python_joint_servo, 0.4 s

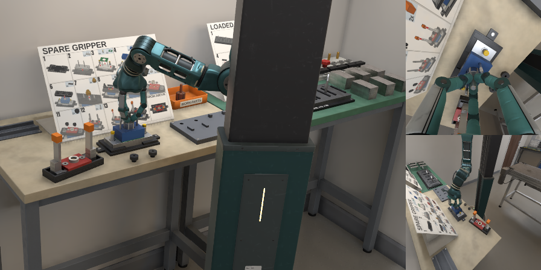R joints -77 3 106 -29 -81 -136, 212 341 95, 0 0 -100, -87 -50 0, 4, tips 0 -10 152, 9 5 152, -9 5 152. Torso joints 836. Base. Camera -1447 372 821, 90 -14 -42, -12 -99 8
arm.servo_j([-1.344, 0.060, 1.850, -0.498, -1.413, -2.369])
arm.gripper.move(0.004)
arm.move_thumb(0.000, -0.010, 0.152)
arm.move_index(0.009, 0.005, 0.152)
arm.move_middle(-0.009, 0.005, 0.152)
torso.move(0.836)
base.move(0.000, 0.000, 0.000)

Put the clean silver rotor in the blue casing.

arm.servo_j([-1.345, 0.055, 1.818, -0.502, -1.379, -2.350])
arm.gripper.move(0.001)
arm.move_thumb(0.000, 0.004, 0.144)
arm.move_index(-0.010, -0.006, 0.139)
arm.move_middle(0.010, -0.006, 0.139)
